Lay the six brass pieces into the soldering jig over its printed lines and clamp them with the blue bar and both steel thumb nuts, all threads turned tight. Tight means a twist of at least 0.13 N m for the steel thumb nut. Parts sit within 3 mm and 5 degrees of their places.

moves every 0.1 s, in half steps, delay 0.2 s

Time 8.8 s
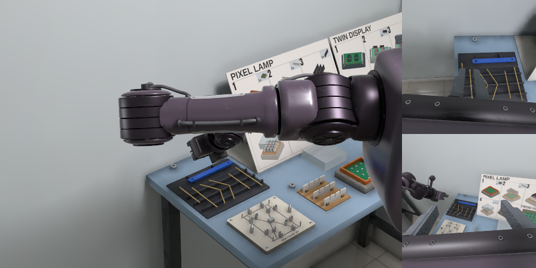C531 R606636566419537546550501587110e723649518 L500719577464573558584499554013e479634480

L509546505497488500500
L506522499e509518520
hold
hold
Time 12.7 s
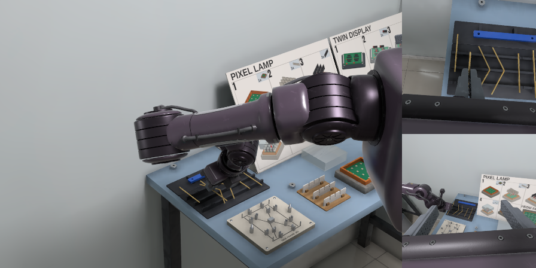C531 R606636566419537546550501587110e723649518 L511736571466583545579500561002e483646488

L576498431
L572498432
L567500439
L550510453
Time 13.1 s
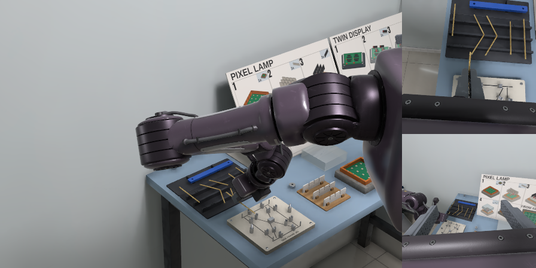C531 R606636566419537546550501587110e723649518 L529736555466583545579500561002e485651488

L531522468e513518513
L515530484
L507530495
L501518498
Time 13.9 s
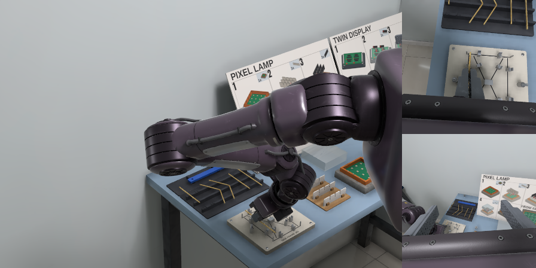C531 R606636566419537546550501587110e723649518 L535743549466583545579500561002e487654491

hold
hold
hold
L500500497
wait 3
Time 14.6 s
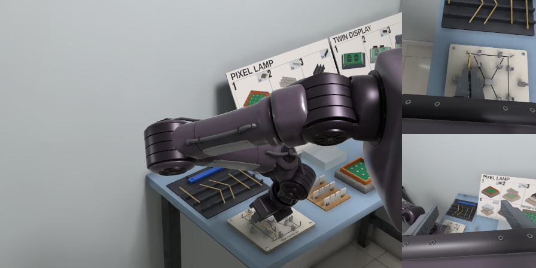C531 R606636566419537546550501587110e723649518 L535743549466583545579500561002e487654491

L498504499
L497508500
L497510500
L498510499
hold
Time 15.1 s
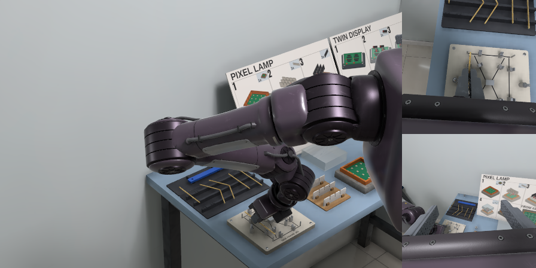C531 R606636566419537546550501587110e723649518 L535744549466583545579500561002e487653492

L501500498
hold
hold
L500500497500500500511
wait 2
L501498498
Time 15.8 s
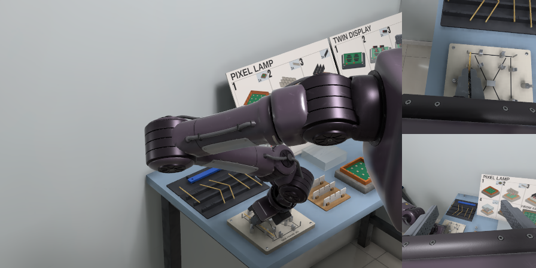C531 R606636566419537546550501587110e723649518 L535745549466583545579500561002e487653492

hold
hold
hold
hold
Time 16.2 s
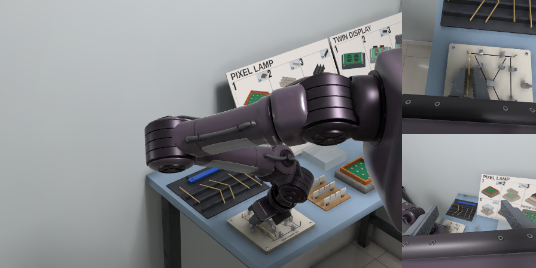C531 R606636566419537546550501587110e723649518 L535745549466583545579500561013e487653492

L501478498
L502458504
L498456534
L496464569502498501500
L493478592503498503500
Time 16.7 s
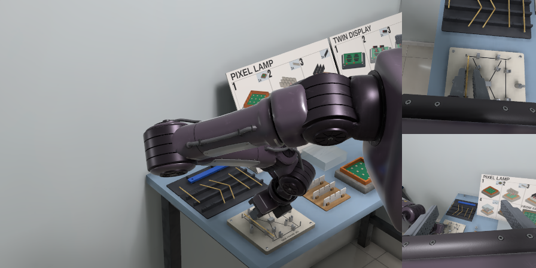C531 R606636565419537546550501587110e723649518 L535738553466583545579500561013e488656490

L495492602
L497496603503500503500
L497496600
L497496600503500503500
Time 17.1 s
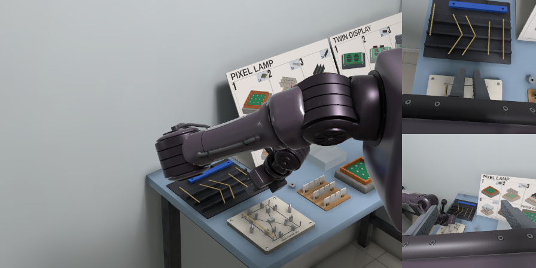C531 R606636566419537546550502587110e723649518 L533736575464581546579500562013e494662499

L497496600
L497496593
L498500583504502501500
L499514553
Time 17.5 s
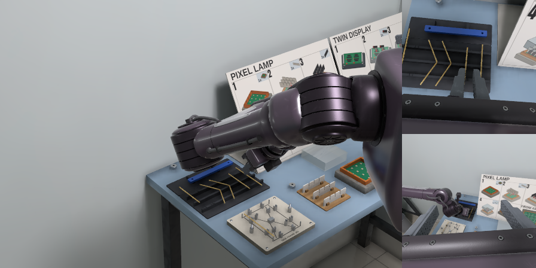C531 R606636566419537546550501587110e723649518 L532735597463581546578500562013e502663510

L497524523
L499518504502500501500
hold
hold
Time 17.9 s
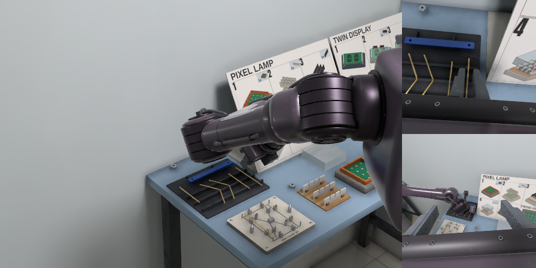C531 R606636566419537546550501587110e723649518 L532740605463580548579500562013e505663515

hold
L506498492
L510498485
L512500482
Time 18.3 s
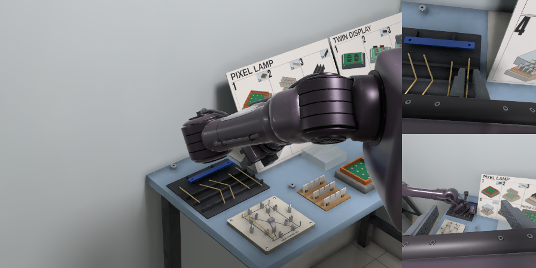C531 R606636566419537546550501587110e723649518 L533740604463579548579500562013e505663514

L510500485
L506498489
hold
hold
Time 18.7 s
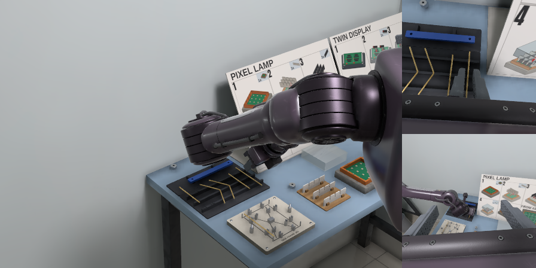C531 R606636566419537546550501587110e723649518 L535740601463579548579500562013e504664513

hold
L500510497
L500522497
L498524499
L500518500
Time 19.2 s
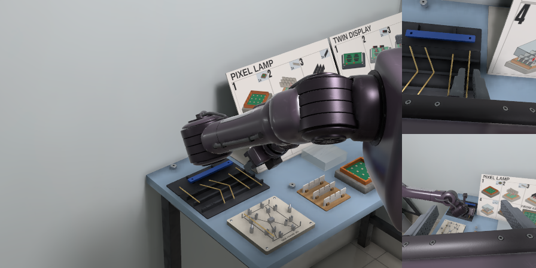C531 R606636566419537546550502587110e723649518 L534741601463580548579500562013e505664514

L501516498
L503516497
hold
hold
